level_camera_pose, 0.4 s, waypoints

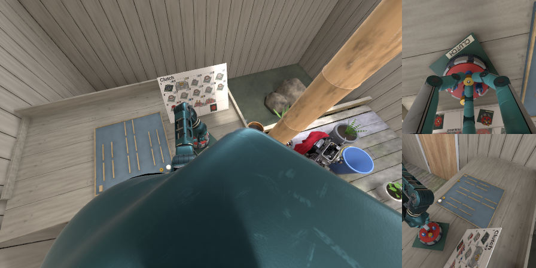R -17 790 376, 0 100 1, -91 0 40, 16, tips 0 -17 152, 13 8 151, -15 9 152. Base. Head -53 63. Camera 885, 0 89 46, 100 0 0
R496698344500600501409500540016t500500500i500500500m500500500 B500500500 E500500

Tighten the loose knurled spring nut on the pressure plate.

R496697344500600500416500555001t500508496i492496496m510494495 E501500
